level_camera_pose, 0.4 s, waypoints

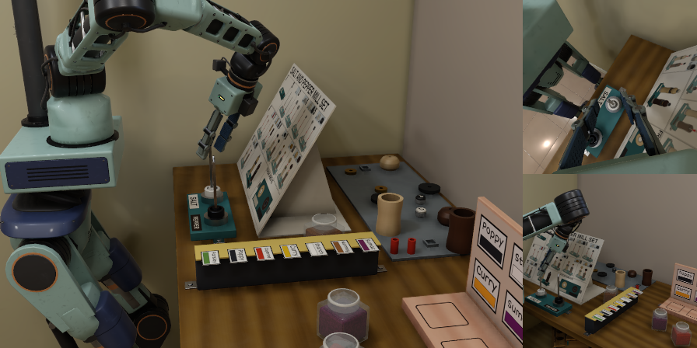R -115 443 1320, -38 88 30, 60 -1 80, 49. Base. Camera 599, 0 36 93, 100 1 0
R471611580462588530560499580049 B500500500

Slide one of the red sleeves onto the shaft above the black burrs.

R481590576468588535573499569028
